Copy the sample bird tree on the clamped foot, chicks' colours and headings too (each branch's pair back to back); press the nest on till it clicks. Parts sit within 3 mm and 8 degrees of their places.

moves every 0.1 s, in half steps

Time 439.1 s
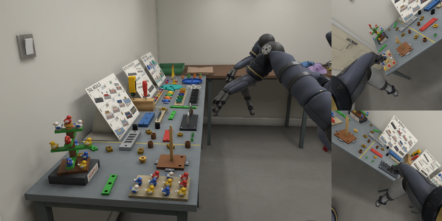C518 R587575586500600500402500519096t515488623i521606624m504606625r487607622l472604602e650558646 L552574478500600500598500480096t515512623i521394624m504394625r487393622l472396602e604566408

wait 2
Li501500500r500511501l500502501
Li502500500m501500500r500542494l502524507
Li502500500m502500500r502563467l506554496
Lr503551448l507561468
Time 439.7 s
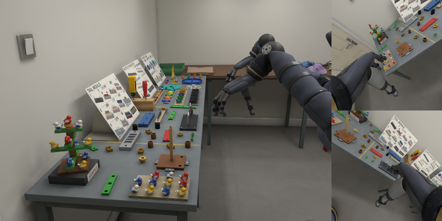C518 R587575586500600500402500519096t515488623i521606624m504606625r487607622l472604602e650558646 L552574478500600500598500480096t515512623i523395624m505394625r488437614l474423609e604566408

Ll504537454
Ll502511463
Ll500500484
Lt500499500i501502501m500501500r500499495l501500495
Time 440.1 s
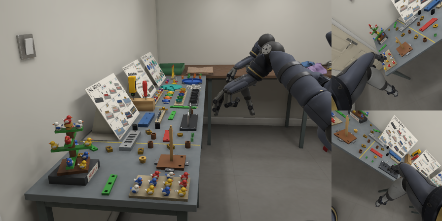C518 R587575586500600500402500519096t515488623i521606624m504606625r487607622l472604602e650558646 L552574478500600500598500480096t515512623i523394624m506394625r490461571l479461562e604566408

L495506509t500491501i501512501m500509500l500500498
L489516525503500500500t500489501i500514501m500512500
L478528545506500499500t500485501i500512500m500512500
L470538561508500499500t500488500i500510499m500512500
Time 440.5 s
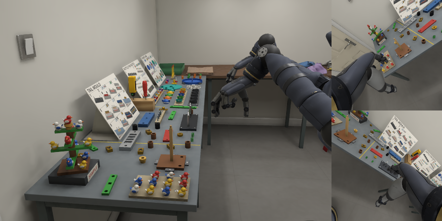C518 R587575586500600500402500519096t515488623i521606624m504606625r487607622l472604602e650558646 L550577483500600502598500480079t515501624i524409626m506405625r490459566l479461560e601567411

L465546573510498498500t500487500i500511500m500512500
L463548579513498497500t500486500i500512500m500512500
L463550579513498497500t500487500i500512500m500512500
L463550579513498497500t500491500i500505500m500511500
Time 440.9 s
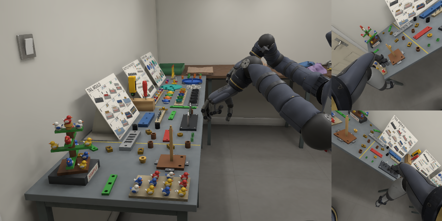C518 R587575586500600500402500519096t515488623i521606624m504606625r487607622l472604602e650558646 L542587500502599510598500481048t515484624i524423625m506420625r490459566l479461560e593570420

L463550579514500499500t500498500i500504500m500505500e469518550
L463550579514500499500t500498500i500502500m500503500e472520549
L462548577514498499500t500497499i500504499m500502499r500500499e473524551
L462550577514498499500t501486497i499508499m500507498r500500497l500500498e475530552
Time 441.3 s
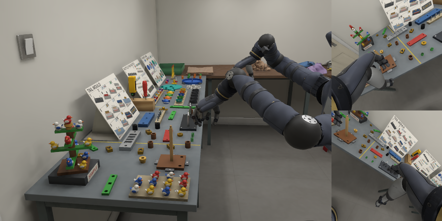C518 R587575586500600500402500519096t515488623i521606624m504606625r487607622l472604602e650558646 L534598517504598520598499482038t515480624i524427625m506427625r490459566l479461560e587575431

L463550579514498499500t500496500i500502500m500502500r500500499l500500499e477528556
L463550579514498499500t501491498i500504499m500505499r500500498l500499498
L463552579513498500500t499507501i501496500m501496501r500500502l500500501
L462552577513498500500i500496501
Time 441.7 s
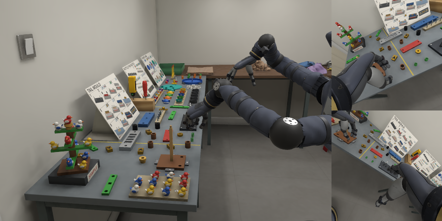C518 R587575586500600500402500519096t515488623i521606624m504606625r487607622l472604602e650558646 L526609534506596529599499483025t516471623i524432624m506431624r490460564l478461558e582581444

L464554571511498499500t499508502m500496501
L469554565511500499500
L477550549
L485540527504498501500
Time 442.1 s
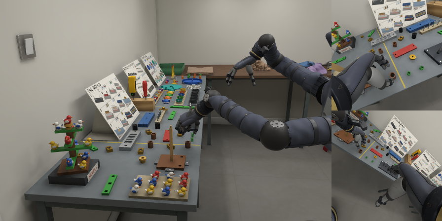C518 R587575586500600500402500519096t515488623i521606624m504606625r487607622l472604602e650558646 L520619547507593535599499483037t515479625i524427626m506427625r490460566l478461559e580588457

L494524510
L499510502
L500500500502500501500
hold
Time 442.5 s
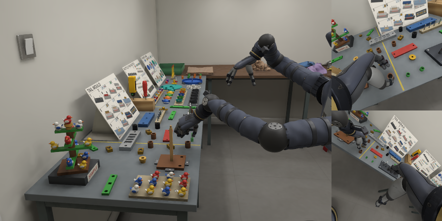C518 R587575586500600500402500519096t515488623i521606624m504606625r487607622l472604602e650558646 L518624550506593537599500484038t515479625i523427626m506427625r490460566l478461559e580590458

L500500497
L500514497e500500497
L500534500
L500544500
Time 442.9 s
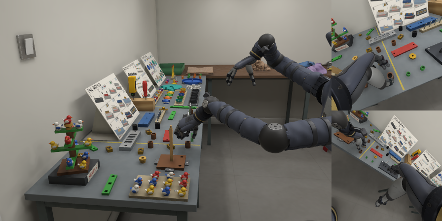C518 R587575586500600500402500519096t515488623i521606624m504606625r487607622l472604602e650558646 L518627550506593537599500484038t515479625i523427626m506427625r490460566l478461559e580591458

L500542500
L501530498
L503522500
L502512501
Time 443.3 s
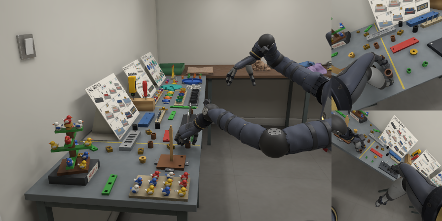C518 R587575586500600500402500519096t515488623i521606624m504606625r487607622l472604602e650558646 L518634550506593537599500484038t515479625i523427626m506427625r490460566l478461559e581595457

hold
hold
Lt500492500i500506500m500505500
hold
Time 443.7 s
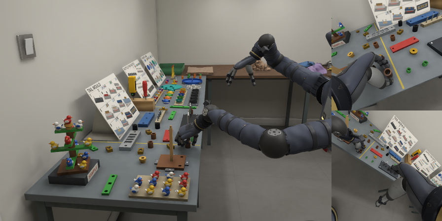C518 R587575586500600500402500519096t515488623i521606624m504606625r487607622l472604602e650558646 L518635550506593537599500484031t515476625i524430626m506430625r490460566l478461559e581595458

Lt500493500i500506500m500505500
Lt500494500i500506500m500505500
Lt500495500i500506500m500505500
Lt500498500i500506500m500505500
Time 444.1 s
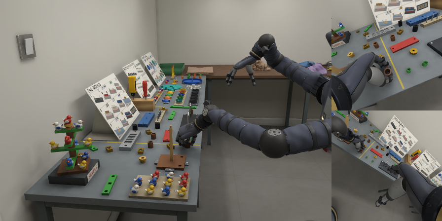C518 R587575586500600500402500519096t515488623i521606624m504606625r487607622l472604602e650558646 L518635550506593537599500484021t515471625i524436626m506435626r490460566l478461559e581595458

Lt500496499i500502499m500501500
Lt501491497i499503498m500502498r500500498l501500499
Lt502486496i499505498m500503498r500500497l501500497
Li499506498m500505498
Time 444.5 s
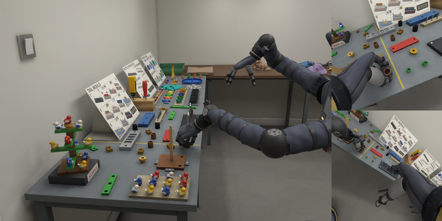C518 R587575586500600500402500519096t515488623i521606624m504606625r487607622l472604602e650558646 L518635550506593537599500484019t515469624i524436626m506435625r490460564l479461558e581595458

Li499507498r500500497l501500497
Lt501489497r500500497l501499498
Ll501499498
Lr500500497l500500498
hold
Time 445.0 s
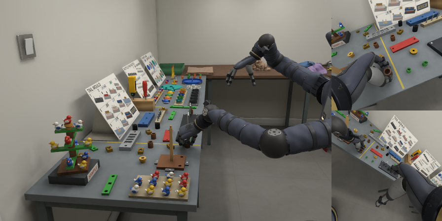C518 R587575586500600500402500519096t515488623i521606624m504606625r487607622l472604602e650558646 L518635550506593537599500484019t515469624i524436625m506435625r491460561l479460554e581595458

L501498498r500500497l500500498
L501486498
L504468495500502500500
L514452483499508502500r499499498l500499499
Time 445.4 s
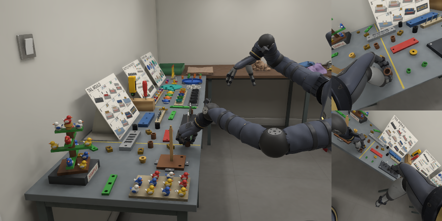C518 R587575586500600500402500519096t515488623i521606624m504606625r487607622l472604602e650558646 L519632549506593537599500483019t515469624i524436625m506435625r491460558l479460553e580594457

L526442469499510502500e501468459
L537436458497512500500
L541438454497514500500r500498499l500499499
L535454461497512500500
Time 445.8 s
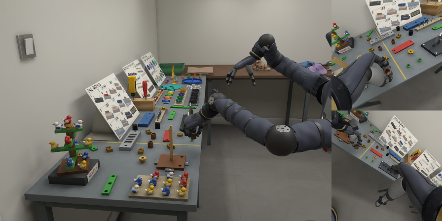C518 R587575586500600500402500519096t515488623i521606624m504606625r487607622l472604602e650558646 L526619541508593535597501475019t515469624i524436625m506435625r490459557l479459551e581588446

L523472472
L510486488
L503494497500502500500
hold
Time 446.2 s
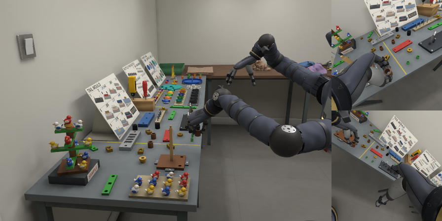C518 R587575586500600500402500519096t515488623i521606624m504606625r487607622l472604602e650558646 L529615538509594534596501472019t515469624i524436625m506435625r490457556l478458551e582586442

hold
hold
R500494500e500494500 L502496501e500492500
R500484500e500484500 L502486501e500484500
R501474498e500474500 L500474500e500474500
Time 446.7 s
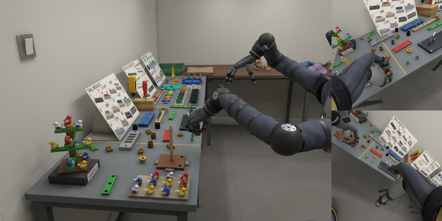C518 R587574586500600500402500519096t515488623i521606624m504606625r487607622l472604602e650557646 L529614538509594534596501472019t515469624i524436625m506435625r490457556l478458551e582585442

R503466500e500466500 L501466498e500466500
R500458500e500460500 L501456498e500458500
R500450500e498456499 L500450500e499456502
R500448500e498454499 L500448500e499456502
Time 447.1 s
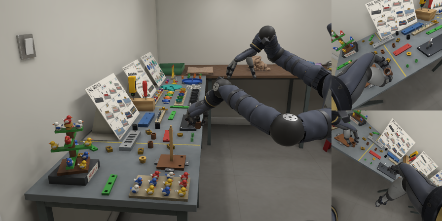C518 R587565586500600500402500520096t515488623i521606624m504606625r487607622l472604602e650548645 L529604538509594534596501472019t515469624i524436625m506435625r490457556l478458551e582576442

R500452500e500454500 L500452500e499454502
R501456498e500456500 L500456500e500454500
R501458498e500458500 L500458500e500458500
R500458500e500458500 L500458500e500458500
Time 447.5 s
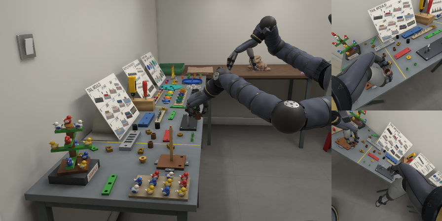C518 R587555586500600500402500519096t515488623i521606624m504606625r487607622l472604602e650539645 L529594538509594534596501472019t515469624i524436625m506435625r490457556l478458551e582567442

R500456500e500458500 L500456500e500458500
R500460500e500460500 L500458500e500458500
R500462500e502460501 L500462500e500460500
R500460500e500458500 L500460500e500460500
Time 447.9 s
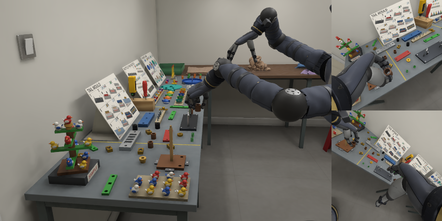C518 R587546586500600500402500519096t515488623i521606624m504606625r487607622l472604602e650530645 L529586538509594534596501472019t515469624i524436625m506435625r490457556l478458551e582558442

R500456500e500458500 L500456500e500458500
R501458498e500460500 L501458498e500458500
R503462500e500462500 L501462498e500462500
R500460500e500460500 L500460500e500460500
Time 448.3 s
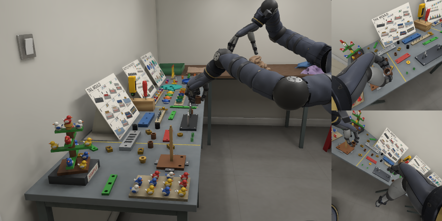C518 R587538586500600500402500519096t515488623i521606624m504606625r487607622l472604602e650521645 L529578538509594534596501472019t515469624i524436625m506435625r490457556l478458551e582549442

R500462500e500460500 L500462500e500460500
R500458500e500458500 L500458500e500460500
R500460500e500458500 L500460500e500460500
R500456500e500458500 L500456500e500456500
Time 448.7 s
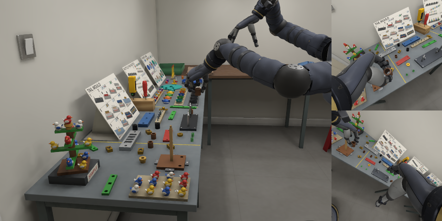C518 R587528586500600500402500519096t515488623i521606624m504606625r487607622l472604602e650512645 L529568538509594534596501472019t515469624i524436625m506435625r490457556l478458551e582540442

R500460500e500460500 L500460500e500458500
R500460500e500460500 L500460500e500460500
R501460498e500460500 L500460500e500462500
R501464498e502462501 L500464500e500462500
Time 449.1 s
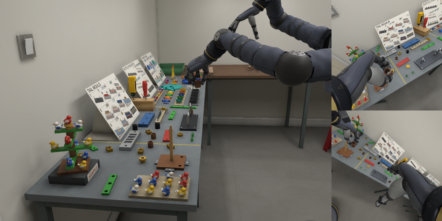C518 R587521586500600500402500519096t515488623i521606624m504606625r487607622l472604602e650503645 L529560538509594534596501472019t515469624i524436625m506435625r490457556l478458551e582531442

R500472500e503466503 L501472498e501466498
R502482501e502476504 L501482498e501476498
R502492501 L500492500
hold
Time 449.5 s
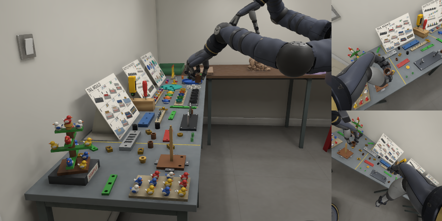C518 R587515586500600500402500519096t515488623i521606624m504606625r487607622l472604602e650498646 L529555538509594534596501472019t515469624i524436625m506435625r490457556l478458551e582526442

hold
L500496500
hold
hold
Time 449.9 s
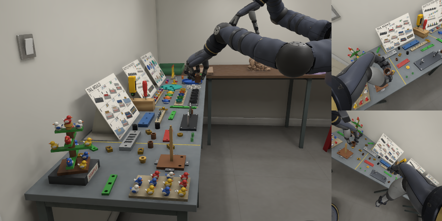C518 R587515586500600500402500519096t515488623i521606624m504606625r487607622l472604602e650498646 L529555538509594534596501472019t515469624i524436625m506435625r490457556l478458551e582526442

Lt500489497m500505498 B505500495
B515500486
B526499475
L492506506 B537499465
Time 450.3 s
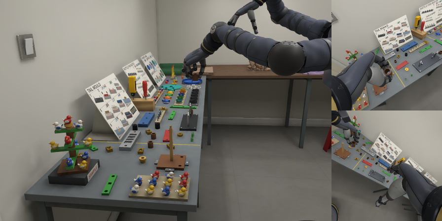C518 R586515591500600500403500523096t515488623i521606624m504606625r487607622l472604602e649498649 L525554545510594534595501468019t515469624i524436625m506435625r490457556l478458551e574526448

B546498457
B554498450
R499500504 L499500504 B560497445
B563497441
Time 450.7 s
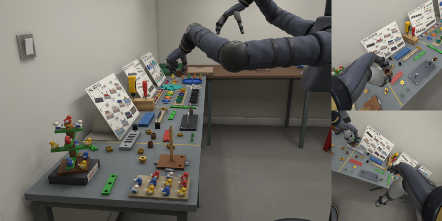C518 R575515612500600500407500537096t515488623i521606624m504606625r487607622l472604602e647498659 L509555575515594532589501455019t514469624i524436625m506435625r490457556l478458551e544526471

B565496439
B564496440
B561497444
B556497449
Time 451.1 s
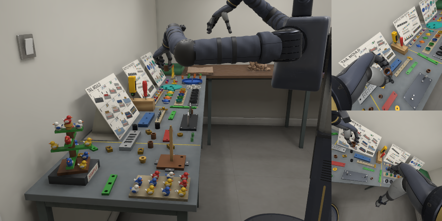C518 R567516639500600500415500553096t515488623i521606624m504606625r487607622l472604602e648498672 L496555615521594528580501439019t514469624i524436625m506435625r490457556l478458551e512526506

B550498454
B542498462
B532499471
R504498495 B520499481
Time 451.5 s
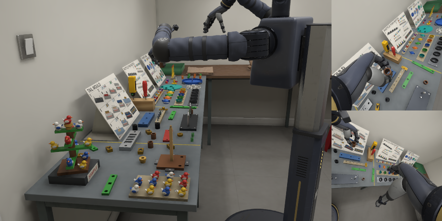C518 R565516658500600500422500563096t515488623i521606624m504606625r487607622l472604602e649498681 L491555642524594525572500430019t514469624i524436625m506435625r490457556l478458551e494526532

L504496493 B508500493
R503496490 L503494490 B500500504
B496499515
B493499528
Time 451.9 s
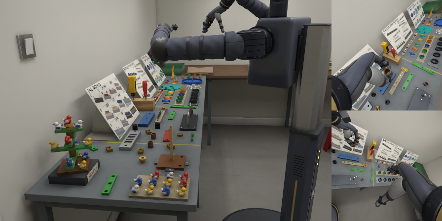C518 R564515659500600500422500563096t515488623i521606624m504606625r487607622l472604602e646498682 L490555643524594525572501430019t514469624i524436625m506435625r490457556l478458551e493526532

L497502497 B490499539
R496500499 L495502496 B487499549
B485499558
B483499566
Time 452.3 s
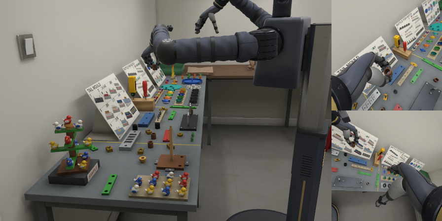C518 R553516648500600500415500552096t515488623i521606624m504606625r487607622l472604602e631498681 L482555622520594528580501440019t514469624i524436625m506435625r490457556l478458551e501526510

B482498571
B481498575
R500500500 L500500500t502489497m500506498 B481498576
L500500500 B481498576
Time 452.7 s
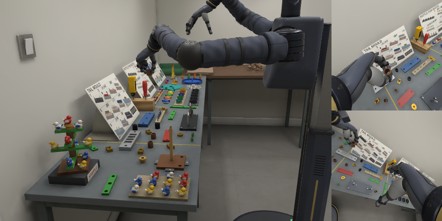C518 R539515622500600500405500530096t515488623i521606624m504606625r487607622l472604602e608498675 L476555580513594533592501462019t515469624i524436625m506435625r490457556l478458551e519526479

B481498574
B482498570
B484499564
B486499557
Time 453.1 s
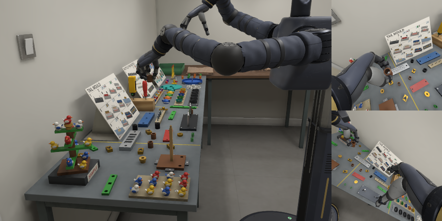C518 R532515598500600500400500509096t515488623i521606624m504606625r487607622l472604602e588498665 L480555544505594535598501482019t515469624i524436625m506435625r490457556l478458551e543526455

B488499549
L499500504 B491499539
R500500503 B494499527
L499500504 B497499515
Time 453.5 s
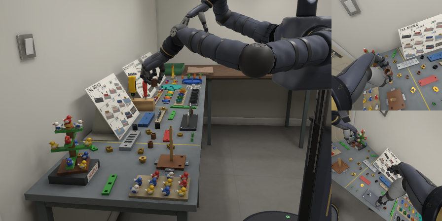C518 R530515586500600500400500498096t515488623i521606624m504606625r487607622l472604602e578498657 L484555526502594535600501493019t515469624i524436625m506435625r490457556l478458551e558526444

R499500504
hold
R499502504
L500500500
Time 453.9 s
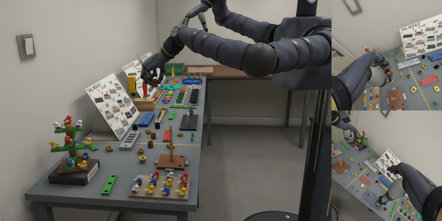C518 R530515585500600500400500496096t515488623i521606624m504606625r487607622l472604602e577498657 L485555524501594535600501495019t515469624i524436625m506435625r490457556l478458551e559526443

hold
hold
hold
hold
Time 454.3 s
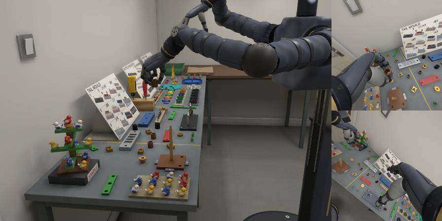C518 R530515584500600500400500496096t515488623i521606624m504606625r487607622l472604602e577498657 L485555524501594535600501495019t515469624i524436625m506435625r490457556l478458551e559526443

L509516495500502500500 B500500500
L520534485500504500500
L532554477499506502500
L539568472499508502500
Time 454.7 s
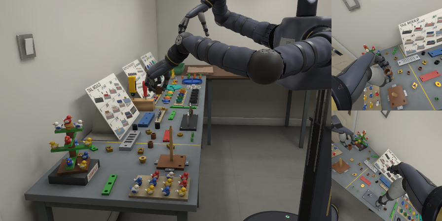C518 R530515584500600500400500496096t515488623i521606624m504606625r487607622l472604602e577498657 L490564520502594534600502491019t515469624i524436625m506435625r490457556l478458551e562530439

L542582472498510499500
L539586472498510499500
L534588479497508500500e530532470
L527582481498506499500
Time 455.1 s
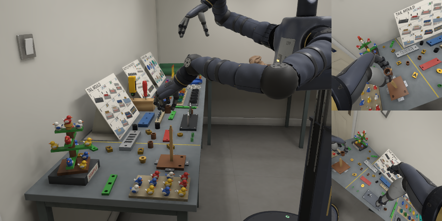C518 R530515584500600500400500496096t515488623i521606624m504606625r487607622l472604602e577498657 L497582515504594533599501485019t515469624i524436625m506435625r490457556l478458551e569538431

L517564486500504500500
L511544491
L505522497
hold
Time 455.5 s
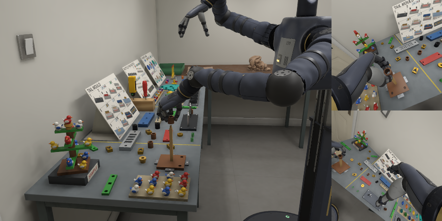C518 R530515584500600500400500496096t515488623i521606624m504606625r487607622l472604602e577498657 L499590513504594533599501484019t515469624i524436625m506435625r490457556l478458551e572543429

hold
L500502500498500499500
L498506499
L498516499498500499500
L500526500
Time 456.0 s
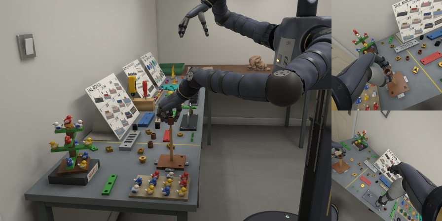C518 R530515584500600500400500496096t515488623i521606624m504606625r487607622l472604602e577498657 L499592513505595532599500484019t515469624i524436625m506435625r490457556l478458551e571543430

L500528500
L500526500t500488497i499506499
L500528500
L501536498
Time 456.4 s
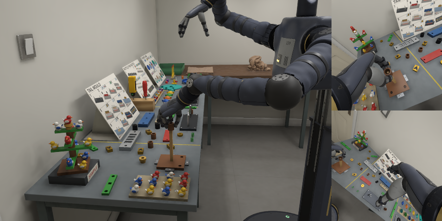C518 R530515584500600500400500496096t515488623i521606624m504606625r487607622l472604602e577498657 L499598513505595532599500484019t515469625i524436626m506435625r490457556l478458551e572546431

L501552498e503518505
L500568500e502524510
L502576501
L502576501
